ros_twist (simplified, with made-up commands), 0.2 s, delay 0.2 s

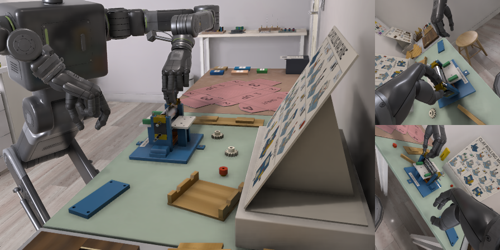R 421 -133 122, 0 0 -100, 57 82 0, 25, tips 15 27 124, 24 67 125, 6 67 125, -10 40 66, -21 39 59. L 427 131 125, 1 -5 -100, -52 85 -5, 14, tips 15 -30 124, 23 -59 125, 7 -60 125, -10 -41 59, -21 -38 54. Base. Camera 1171 -513 402, -69 64 -34, 70 72 -5

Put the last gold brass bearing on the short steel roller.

right_twist: {linear: {x: 0.000, y: 0.000, z: 0.000}, angular: {x: 0.00, y: 0.00, z: 0.00}}
right_gripper: {position: 0.025}
right_thumb: {thumb_x: 0.000, thumb_y: 0.000, thumb_z: 0.000}
right_index: {index_x: 0.000, index_y: 0.000, index_z: 0.000}
right_middle: {middle_x: 0.000, middle_y: 0.000, middle_z: 0.000}
right_ring: {ring_x: 0.000, ring_y: 0.000, ring_z: 0.000}
right_little: {little_x: 0.000, little_y: 0.000, little_z: 0.000}
left_twist: {linear: {x: 0.002, y: -0.002, z: -0.003}, angular: {x: 0.00, y: 0.00, z: 0.00}}
left_gripper: {position: 0.000}
left_thumb: {thumb_x: 0.000, thumb_y: 0.000, thumb_z: 0.000}
left_index: {index_x: 0.000, index_y: 0.000, index_z: 0.000}
left_middle: {middle_x: 0.000, middle_y: 0.000, middle_z: 0.000}
left_ring: {ring_x: 0.000, ring_y: 0.000, ring_z: 0.000}
left_little: {little_x: 0.000, little_y: 0.000, little_z: 0.000}
cmd_vel: {linear: {x: 0.000, y: 0.000}, angular: {z: 0.00}}
